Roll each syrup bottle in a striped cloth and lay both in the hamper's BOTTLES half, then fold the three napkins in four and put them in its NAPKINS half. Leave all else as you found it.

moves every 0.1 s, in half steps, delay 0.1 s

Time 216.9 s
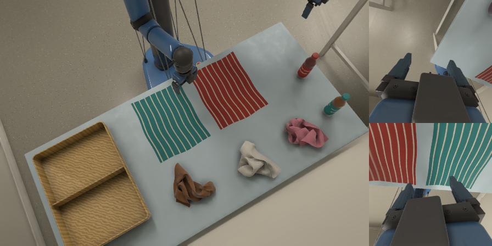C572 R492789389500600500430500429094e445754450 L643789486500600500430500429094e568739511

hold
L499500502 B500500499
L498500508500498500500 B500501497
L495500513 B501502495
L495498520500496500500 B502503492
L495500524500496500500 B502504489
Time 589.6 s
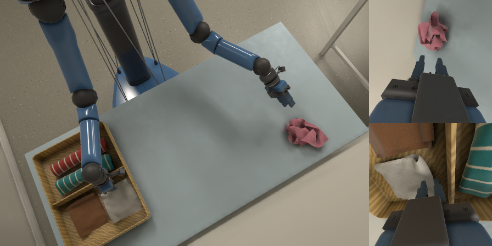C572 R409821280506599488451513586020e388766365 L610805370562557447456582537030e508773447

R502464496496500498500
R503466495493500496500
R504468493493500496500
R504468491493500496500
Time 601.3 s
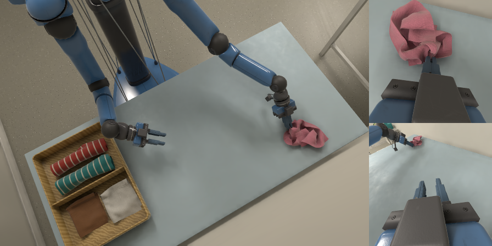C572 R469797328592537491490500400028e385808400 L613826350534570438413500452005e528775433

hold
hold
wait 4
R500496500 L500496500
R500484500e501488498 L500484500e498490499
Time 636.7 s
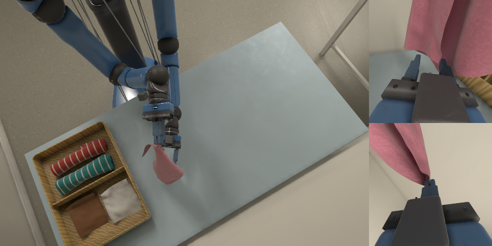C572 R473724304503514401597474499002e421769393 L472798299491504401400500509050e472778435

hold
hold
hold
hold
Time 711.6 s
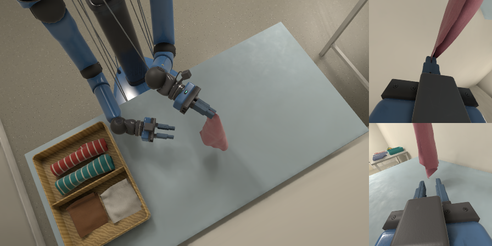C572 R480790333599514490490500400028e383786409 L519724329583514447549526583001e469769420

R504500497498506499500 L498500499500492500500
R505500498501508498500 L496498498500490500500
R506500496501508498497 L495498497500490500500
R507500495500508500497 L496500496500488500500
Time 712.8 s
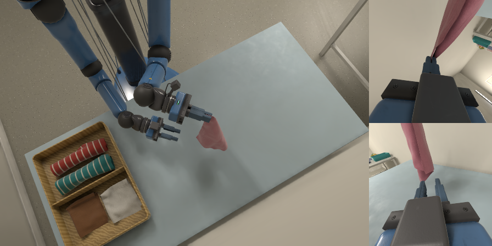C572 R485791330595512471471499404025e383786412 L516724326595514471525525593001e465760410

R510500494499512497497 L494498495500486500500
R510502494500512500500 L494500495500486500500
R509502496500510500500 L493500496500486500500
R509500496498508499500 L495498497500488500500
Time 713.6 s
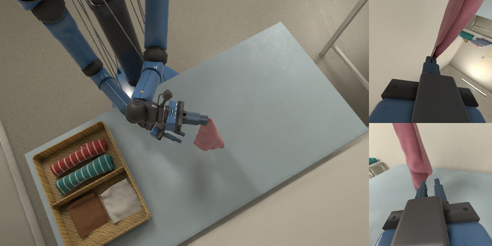C572 R489791327590510457457500410022e383786412 L513724325599514490506526596001e462751402

hold
hold
hold
hold
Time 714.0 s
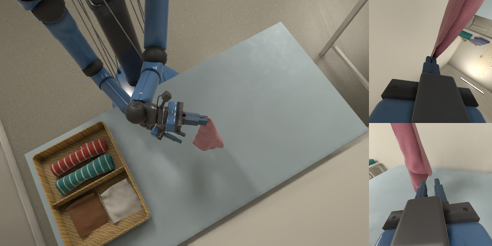C572 R490791327589510455455500411022e383786412 L513724325599514492504526597001e462750401

L500498500
hold
hold
hold
hold
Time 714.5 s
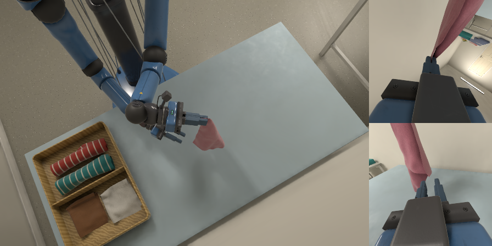C572 R490791327589510455455500411022e383786412 L513724324599514492504526597001e462750401

hold
hold
R505502498
R512504495
R518506491
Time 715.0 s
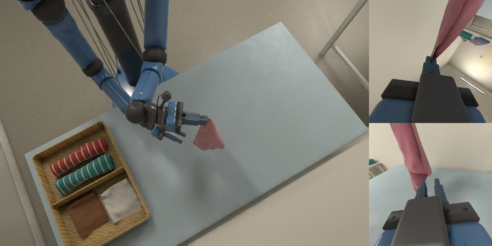C572 R490792327589510455455500411022e384786412 L513724324599514492504526597001e462750401

R522506488
R523506489
R522506488
R521504490
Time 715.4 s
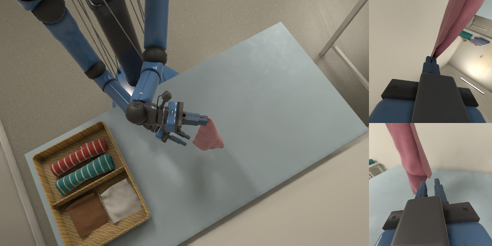C572 R496793324589510455455500411022e388785408 L513724324599514492504526597001e462750401

R520504492
R518502491
R516502490
R515500492
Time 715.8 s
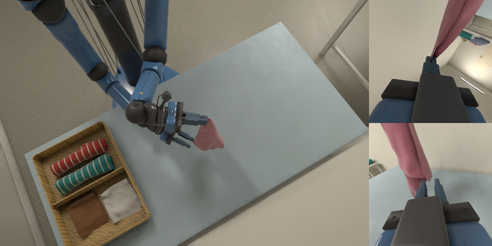C572 R500794322589510455455500411022e391784405 L513724324599514492504526597001e462750401

R513500493
R506500492
R501498489
R496498489
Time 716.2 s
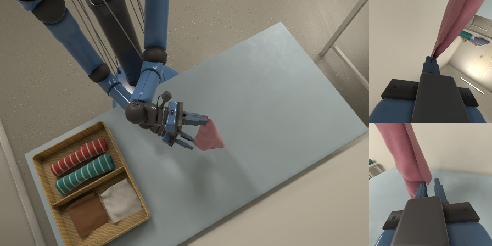C572 R502794320589510455455500411022e393783403 L513724324599514492504526597001e462750401

R494500490
R496500491
R496500494
hold
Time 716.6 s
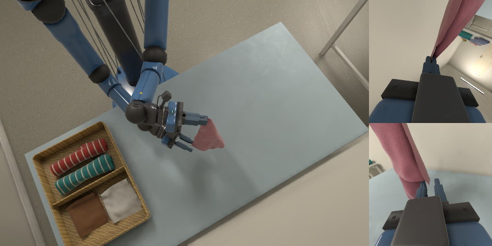C572 R501794318589510455455500411022e394783402 L513724324599514492504526597001e462750401

hold
R500498500
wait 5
R499498497
R498496495
R496496494
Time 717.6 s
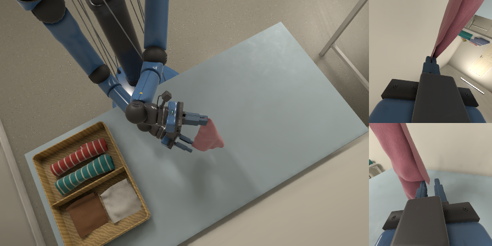C572 R501794317589510455455500411022e394783402 L513724324599514492504526597001e462750401

R496494494
R498490495
R502490496
R504490497
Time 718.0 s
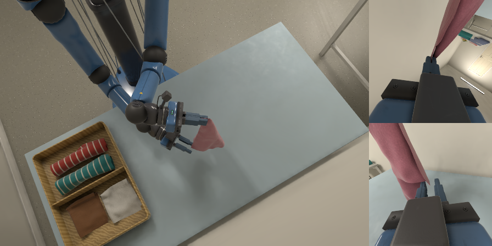C572 R500792316589510455455500411022e394783401 L513724324599514492504526597001e462750401

R504488497
R504488497
R503490499
hold
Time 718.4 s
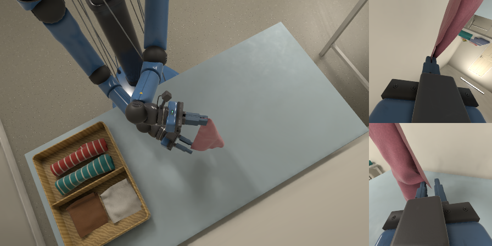C572 R501790315589510455455500411022e395782401 L513724324599514492504526597001e462750401

hold
R500500500
hold
hold
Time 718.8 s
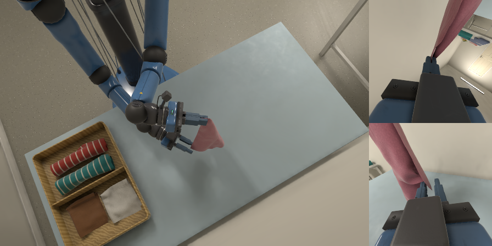C572 R501790315589510455455500411022e395782400 L513724324599514492504526597001e462750401

hold
R500498500500500500493
hold
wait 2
R498498499500500500494
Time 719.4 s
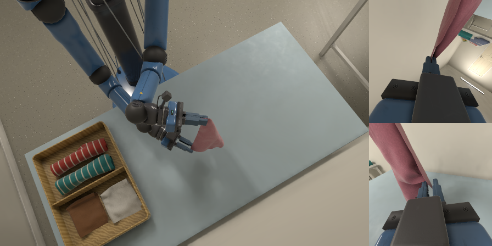C572 R501790315589510455455500411015e395782400 L513724324599514492504526597001e462750401

hold
R500496500500500500497
hold
R500498500
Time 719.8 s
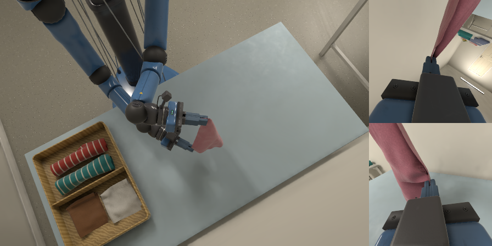C572 R501790315589510455455500411002e395782400 L513724324599514492504526597001e462750401

R498498499
hold
hold
hold
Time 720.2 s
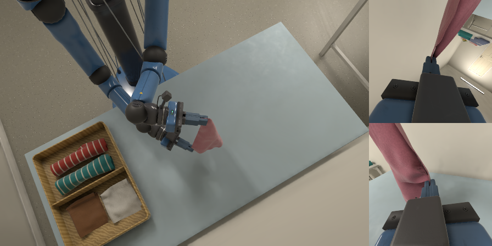C572 R501789315589510455455500411002e395782400 L513724324599514492504526597001e462750401

hold
hold
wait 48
R489488499495500506500 L501502503497500505500
R478474495490498515500 L502504505493502510500
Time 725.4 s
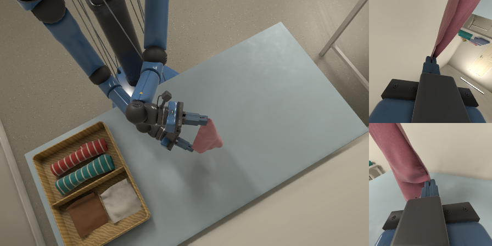C572 R501789315589511455455499411002e395782400 L513724324599515492504526596001e462750401

R469466495487498521500 L500506509489504512500
R462464495487498522500 L499508511488506514500
R459468497486498524500 L500512513487506516500
R459474502486498524500 L498514517487506518500
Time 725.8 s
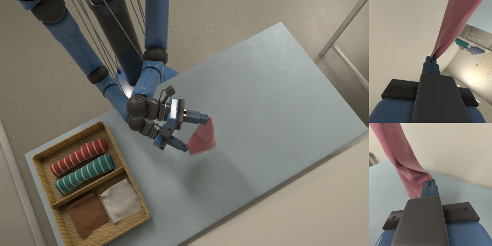C572 R493782314587520455458484411002e392783401 L513726326596524486505534594001e463752403

R458480503486500524500 L496516521486506520500
R455480504486500524500 L493520523486506520500
R453480508485498526500 L492520525484506519500
R453482508485498526500 L491522527483504521500
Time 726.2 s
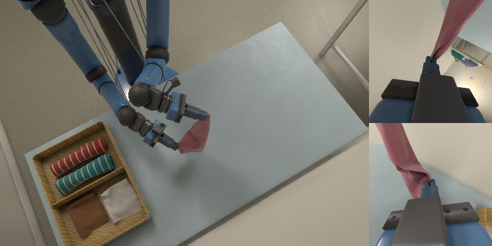C572 R483777314583531453463466413002e389784403 L512730331591535478504545589001e463756406

R453482508485498526500 L491522527485506521500
R453480508485498526500 L491522527485506521500
R455480509485498526500 L489524526483506521500
R454480511485498526500 L487524527483506521500
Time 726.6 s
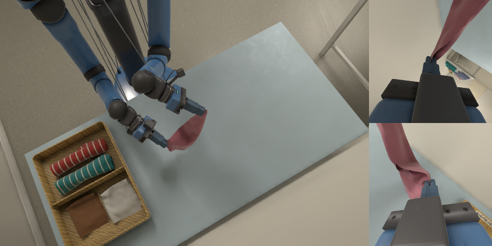C572 R472773317575542449474448419003e387784405 L509736337582547468499558582001e465763414

R454478511484498528500 L486524529483506521500
R454476511484500528500 L486524529483508521500
R456476511484500528500 L486526529485508521500
R457476514484498528500 L485526530485506521500
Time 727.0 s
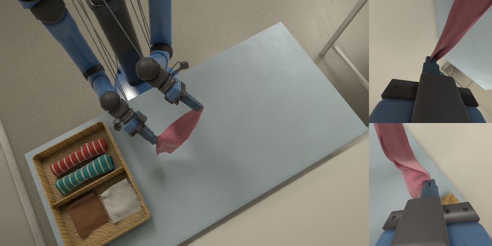C572 R463768319567549445486436425003e386785405 L506741343573554458494566575001e466768419

R457478514487498527500 L485526530483506521500
R458478512487498527500 L484524528483506521500
R459478515485498526500 L481524529485506521500
R461478519485498526500 L480524530485508521500
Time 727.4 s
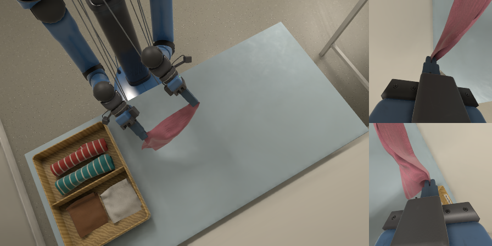C572 R453763322557556440501426433003e386785406 L503746349562558448487574566001e468774428

R461478520486498524500 L480526530483508521500
R461476520486498524500 L480526530483506521500
R463478520486500524500 L480522530486506520500
R466482519487500522500 L480520526486506520500
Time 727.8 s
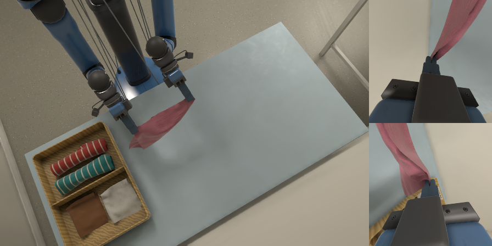C572 R444758326548558434517420442003e386785407 L498752356550560437478579558001e469780439

R472486515488498519500 L486518520487506516500
R481488511492498516500 L490512515489504512500
R489492504495500511500 L494506508494502508500
hold
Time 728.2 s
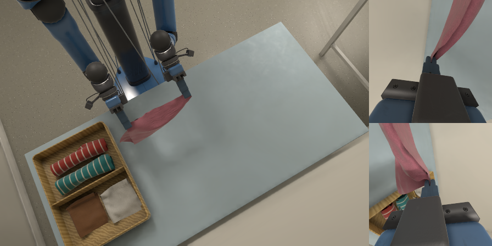C572 R439755329540559430528419449003e386785408 L495755360540559430471581551001e470783449

R500500500
hold
hold
hold
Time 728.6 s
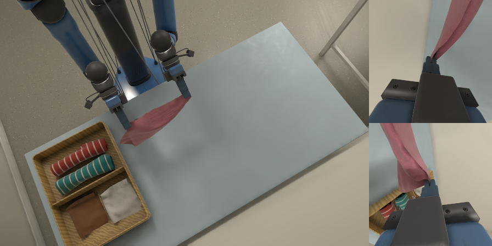C572 R439755329540559429529419449003e386785408 L495755360540559430471581551001e470783450

hold
hold
hold
R500500500
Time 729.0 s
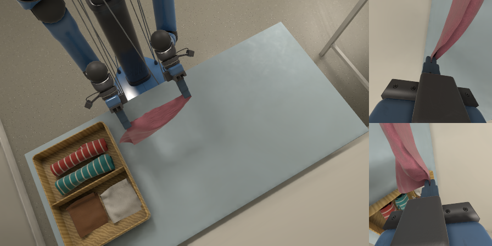C572 R439755329540559429529419449003e386785408 L495755360540559430471581551001e470783450

hold
hold
hold
hold
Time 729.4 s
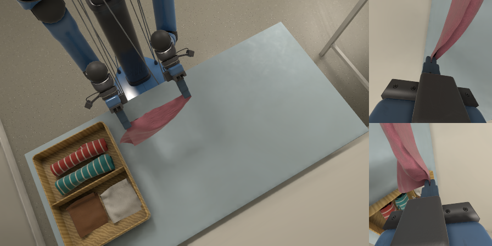C572 R439756329540559429529419449003e386785408 L495755360540559430471581551001e470783450

hold
hold
hold
hold
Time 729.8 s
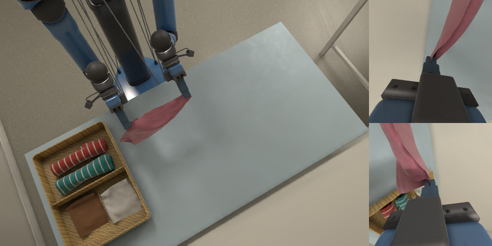C572 R439756329540559429529419449003e386785408 L495755360540559430471581551001e470783450

hold
R509504496504500493500 L504494496503500495500
R518510491509500487500 L509488487508498488500
R525514486512502481500 L513484479513494484500
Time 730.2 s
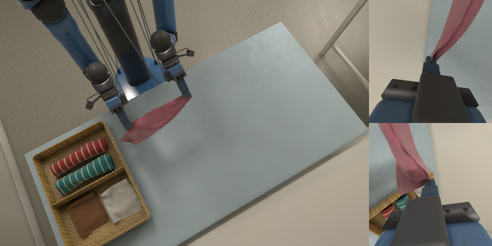C572 R441757328543559431525419446003e386785407 L496754359543559432474580554001e470783447

R530518481513502478500 L517480475513492482500
R535520480513502475500 L519478471516494481500
R539520481513502475500 L522476471517494479500
R540520482514502476500 L522472471515492479500
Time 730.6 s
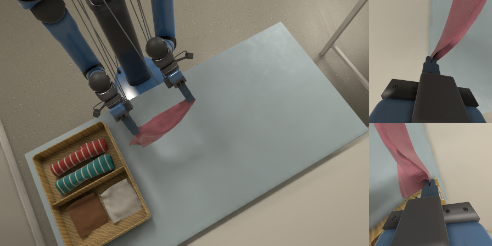C572 R447760324551557436511422439003e386785407 L500750353553560440481577561001e469779438

R540520482514502476500 L519472471515492479500
R539522484515502474500 L517474471517492479500
R541522485515500474500 L516474472517494479500
R543522486516500472500 L516474472515494479500
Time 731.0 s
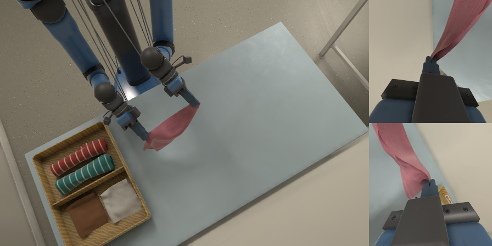C572 R456765320560554442496429430002e386785406 L504744347566558452489571569001e468773427

R544522489514502471500 L516474472515494479500
R544522489514502471500 L516472472517494479500
R544522489516502472500 L514472471517492479500
R545522487516502472500 L513474473515492479500
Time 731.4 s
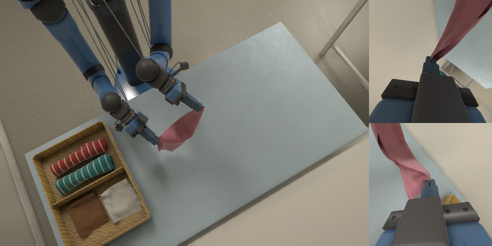C572 R466770317571547447481440422002e386785405 L508738341577552462496563578001e466767418

R545522487515502474500 L513474473515494479500
R544520489515502474500 L511476474515494479500
R543520490515502474500 L510476476515494479500
R544520489515502474500 L508476475517494479500
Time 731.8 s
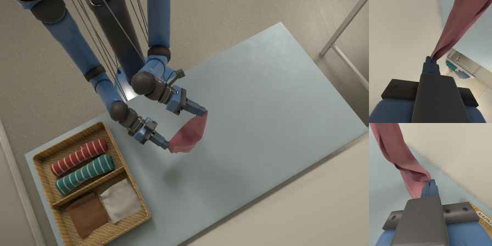C572 R476775315578538451469455416002e388784404 L510733335586543473501553585001e465761411

R542520488515500474500 L508476475517494479500
R542520488513500473500 L508478475515494479500
R542520488513502473500 L507480477514494480500
R541518489514502476500 L505480480513494482500
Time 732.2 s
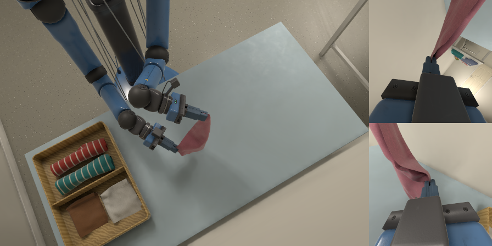C572 R486780312585527454461472412002e390783402 L512728329593531482504542591001e463756406

R538518492514502476500 L504482484513494482500
R534520495514502476500 L500488487513494482500
R531522496513502478500 L498490490513496484500
R529520497512500481500 L498492495511496488500
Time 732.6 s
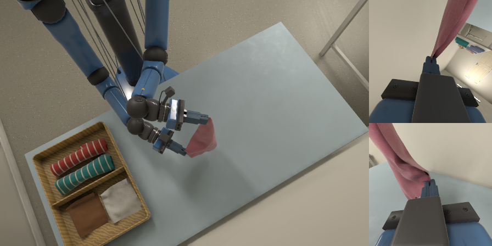C572 R494785310588516455456490411002e393782399 L513725325597520489504531595001e462751402

R523516498511500483500 L498494495510496489500
R512508499505502489500 L499496497
hold
hold
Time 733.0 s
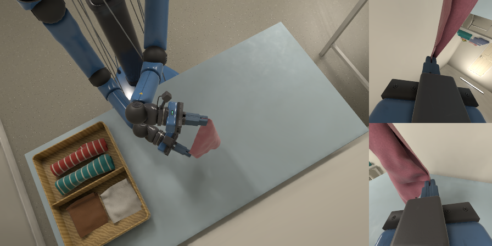C572 R498788309589510455455500411002e395781397 L513724324599514492504526597001e462749401

hold
hold
hold
L500498500501500498500
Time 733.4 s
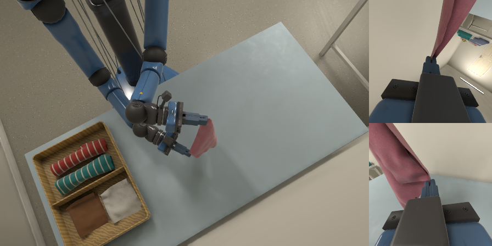C572 R498788309589510455455500411002e395781397 L513724324599515492504526597001e462749401

hold
hold
L499500502
hold
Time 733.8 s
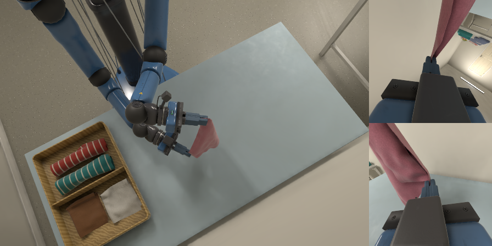C572 R498788309589510455455500411002e395781397 L513724324599514492504525597001e462750401

hold
hold
hold
hold
hold
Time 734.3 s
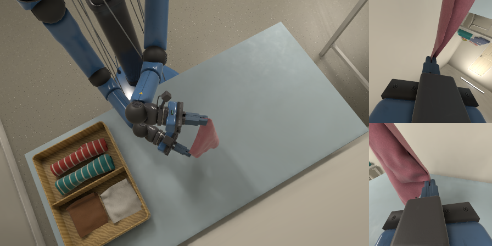C572 R498788309589510455455500411002e395781397 L513724325599514492504525597001e462750401

hold
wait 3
R500498500500500500505
hold
R498500499500500500507
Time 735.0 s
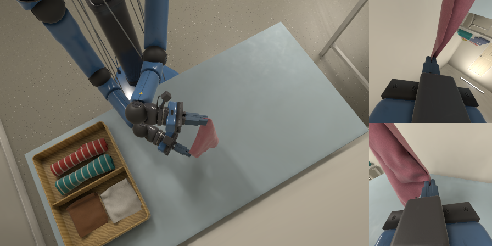C572 R498787309589510455455500411002e395781397 L513724325599514492504525597001e462750401

R498500499
R499500497500500500506
hold
R498500499
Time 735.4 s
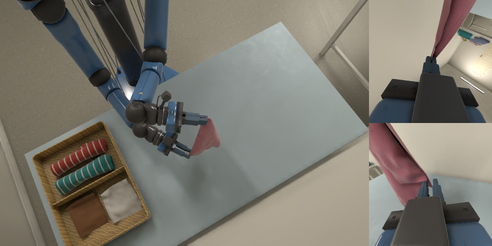C572 R498788309589510455455500411015e395781397 L513724325599514492504525597001e462750401

R496502498
R496504498
R496504498
R496506498
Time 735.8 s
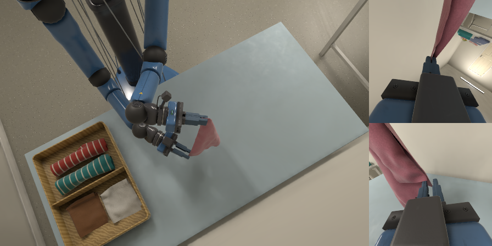C572 R497788308589510455455500411015e395781397 L513724325599514492504525597001e462750401

R498506499
R498502499
hold
R500500500
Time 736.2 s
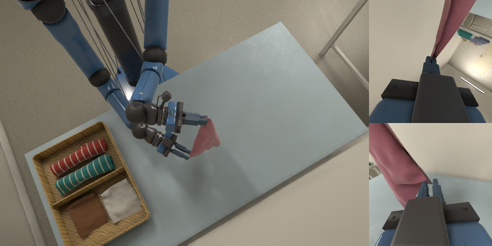C572 R497789308589510455455500411015e395781397 L513724325599514492504525597001e462750401

hold
hold
hold
hold
hold
